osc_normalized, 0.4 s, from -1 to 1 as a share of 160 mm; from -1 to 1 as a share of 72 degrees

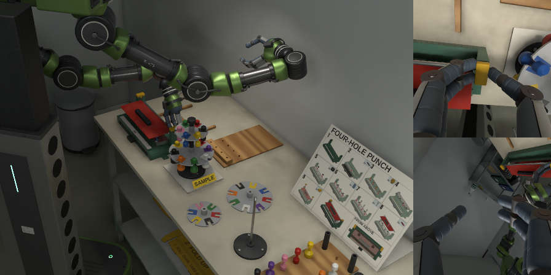R 435 -653 1215, 36 85 -39, -79 6 -61, 46, tips 0 -32 145, 12 31 147, -12 31 147. L 312 -403 918, 3 -4 -100, -70 -72 1, 14, tips 0 15 144, 12 -15 146, -12 -16 146. Base. Camera -1244 -863 2038, 79 17 -58, 22 -97 2

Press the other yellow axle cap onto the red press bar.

[0.000, 0.000, 0.000, 0.000, 0.000, 0.000, 0.27, 0.000, 0.000, 0.000, 0.000, 0.000, 0.000, 0.000, 0.000, 0.000, -0.002, 0.000, -0.052, 0.000, 0.000, 0.000, 1.00, 0.000, 0.000, 0.000, 0.000, 0.009, -0.003, 0.000, 0.007, -0.007, 0.000, 0.000, 0.000]
